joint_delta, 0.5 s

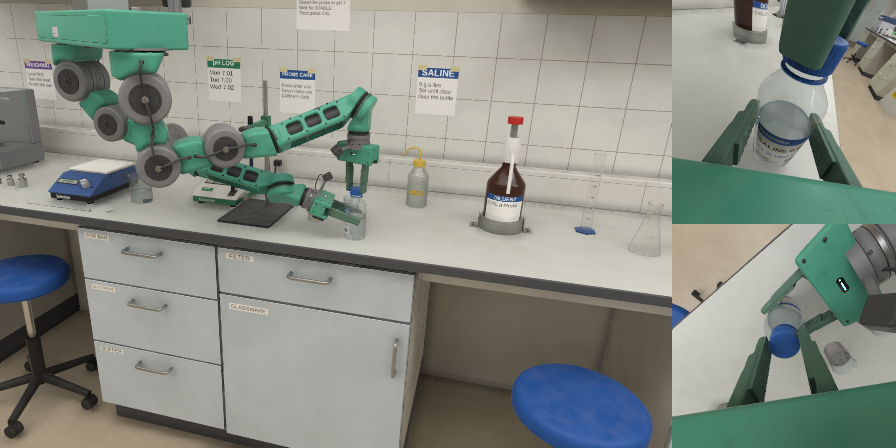R joints 24 5 85 19 56 -143 18, 498 -453 142, 0 0 -100, -25 97 0, 35. L joints -57 44 17 19 126 14 49, 508 -460 63, 65 -69 -31, -73 -69 0, 62. Torso joints 278. Base. Camera -498 -1484 563, 63 70 -34, 75 -66 3

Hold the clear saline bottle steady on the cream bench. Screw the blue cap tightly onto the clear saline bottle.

R498493510493493509959465 L500495515490508504491492 T498 B500500500
